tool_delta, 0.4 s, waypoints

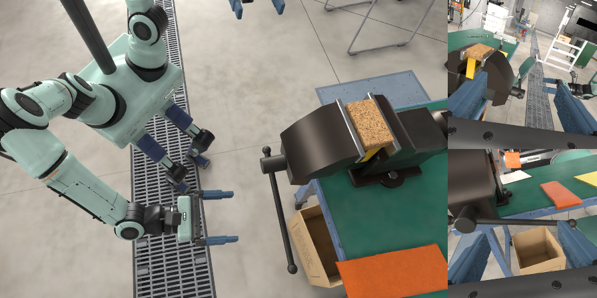R -33 632 123, 97 23 8, 8 0 -100, 94. L 54 429 573, 24 7 -97, -96 -14 -24, 94. Camera 753, -7 90 43, 100 8 0

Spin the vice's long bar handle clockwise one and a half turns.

done
